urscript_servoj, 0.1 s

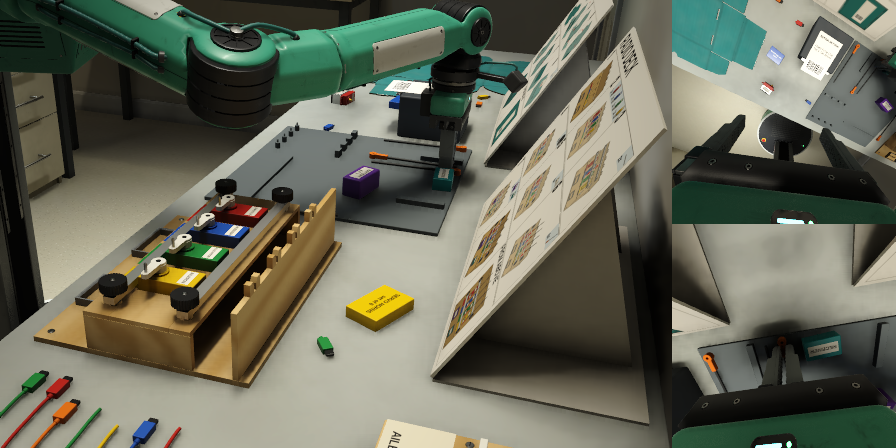R joints 71 30 -71 73 -109 94 57, 711 -211 19, 1 -1 -100, -28 -96 0, 6. L joints 117 31 -95 95 -66 97 -115, 563 112 318, 0 0 -100, 0 -100 0, 110. Torso joints 555. Base. Camera 526 -1298 431, 2 90 -43, 100 0 3
servoj([1.2471, 0.5206, -1.2327, 1.2807, -1.9015, 1.6439, 0.9863]) # right
rq_move(242) # right
servoj([2.0458, 0.5324, -1.6533, 1.6583, -1.1515, 1.6938, -2.0061]) # left
rq_move(0) # left
set_torso([0.555])
set_base([0.000, 0.000, 0.0000])

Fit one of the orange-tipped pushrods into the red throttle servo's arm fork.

servoj([1.2548, 0.5255, -1.2293, 1.2889, -1.8959, 1.6545, 0.9890]) # right
rq_move(255) # right
set_base([0.000, 0.000, -0.0003])
